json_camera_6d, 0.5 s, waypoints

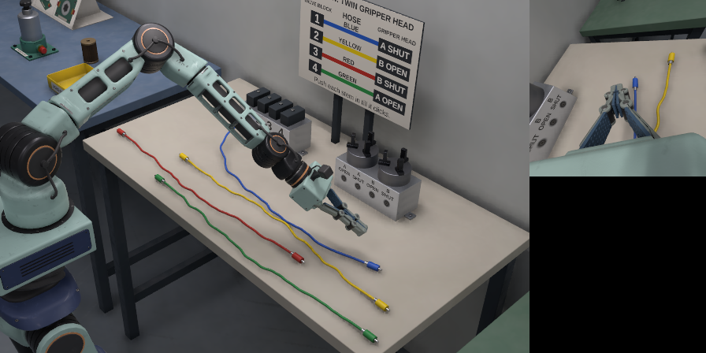R 221 120 1708, 74 64 18, -34 60 -72, 0. Base. Camera 1156, 0 -82 -57
{"arm": {"position": [0.221, 0.120, 1.708], "rotation": [0.574, -0.474, -0.668, -0.342, 0.603, -0.721], "gripper": 0.000}, "base": [0.000, 0.000, 0.000]}

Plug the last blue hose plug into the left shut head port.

{"arm": {"position": [0.216, 0.126, 1.699], "rotation": [0.551, -0.451, -0.702, -0.461, 0.537, -0.707], "gripper": 0.036}, "base": [0.000, 0.000, 0.000]}
